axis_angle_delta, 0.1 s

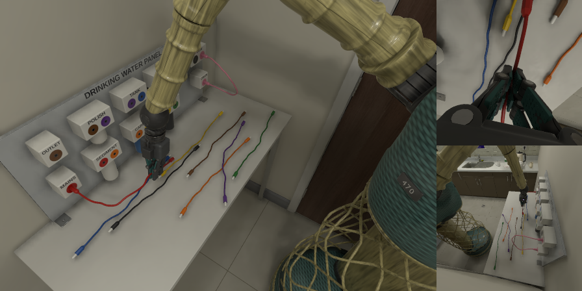R 753 -368 122, 12 15 -98, -79 61 -1, 4. Base. Camera 683 231 867, -17 -67 -72, -98 20 4

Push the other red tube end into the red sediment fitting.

position: -0.4 4.3 0.2; rotation: 0.06 0.02 -1.00 4.8; gripper: 0.0
base: 0.0 0.0 0.0
